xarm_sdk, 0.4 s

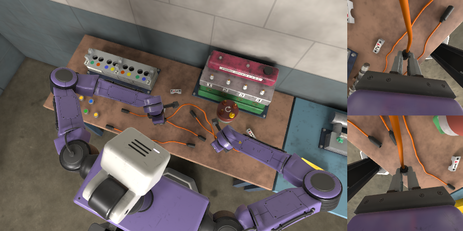R 381 -148 114, 4 7 -100, 87 -49 0, 17. L 381 148 115, 4 -8 -100, -86 -50 1, 17. Base. Camera 102 -110 1206, 28 19 -94, 43 -90 -5
right.set_servo_cartesian([381.1, -148.2, 113.9, -180.0, -4.8, 60.4])
right.set_gripper_position(156)
left.set_servo_cartesian([381.3, 148.5, 114.7, 179.6, -5.1, -59.7])
left.set_gripper_position(155)
base.move(0.0, 0.0, 0.0)

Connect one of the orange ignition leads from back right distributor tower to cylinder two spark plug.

right.set_servo_cartesian([405.2, -163.5, 144.4, -182.9, -14.1, 50.4])
right.set_gripper_position(0)
left.set_servo_cartesian([439.3, 120.8, 158.6, 179.8, -14.9, -58.6])
left.set_gripper_position(0)
base.move(-0.2, 0.0, 0.0)
